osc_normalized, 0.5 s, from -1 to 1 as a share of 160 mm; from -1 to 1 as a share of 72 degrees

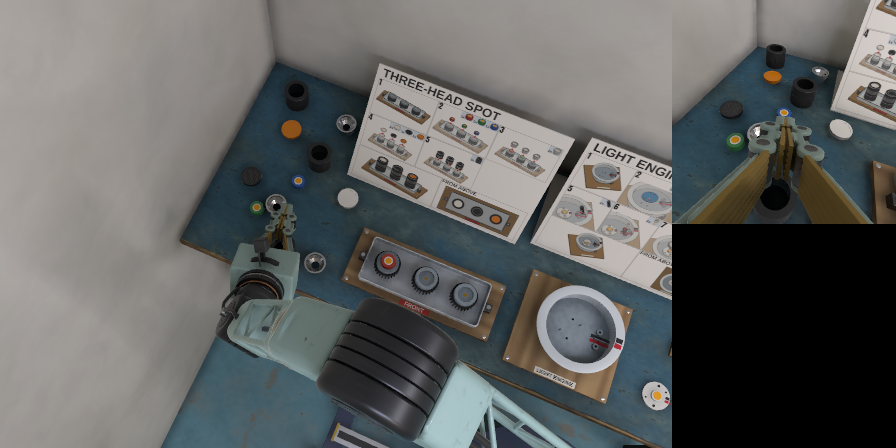R 849 -348 107, 20 -80 -57, -97 -24 -1, 0. Base. Camera 571 40 1412, 12 -30 -95, -92 -40 1

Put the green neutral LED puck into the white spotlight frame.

[0.170, -0.051, 0.066, 0.181, -0.099, -0.316, 0.39, 0.000, 0.000, 0.000]
